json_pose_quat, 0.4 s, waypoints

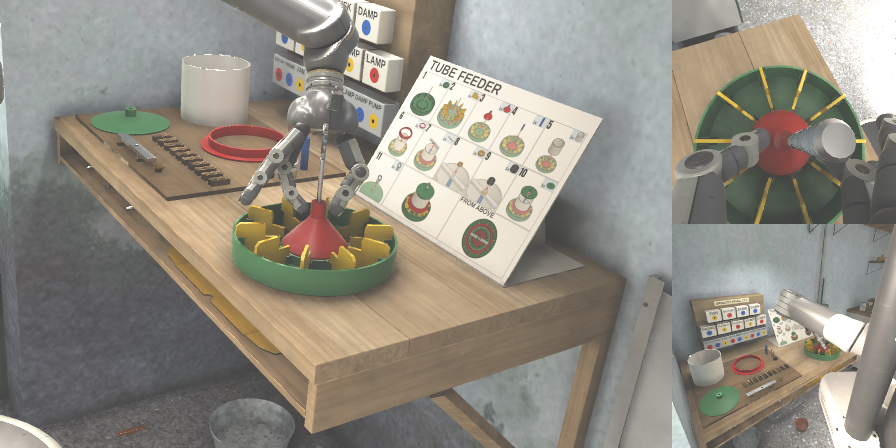R 701 3 941, 5 -53 -85, -99 -15 4, 32, tips 0 -29 176, 30 109 169, 0 27 178, -30 112 167. Camera 703 -1223 1433, 2 92 -40, 100 2 10
{"arm": {"position": [0.701, 0.003, 0.941], "rotation": [0.193, 0.731, -0.624, 0.198], "gripper": 0.032, "thumb": [0.000, -0.029, 0.176], "index": [0.030, 0.109, 0.169], "middle": [0.000, 0.027, 0.178], "ring": [-0.030, 0.112, 0.167]}}

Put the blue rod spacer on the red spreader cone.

{"arm": {"position": [0.695, 0.044, 0.993], "rotation": [0.184, 0.734, -0.625, 0.189], "gripper": 0.033, "thumb": [0.000, -0.030, 0.175], "index": [0.030, 0.124, 0.158], "ring": [-0.030, 0.125, 0.158]}}
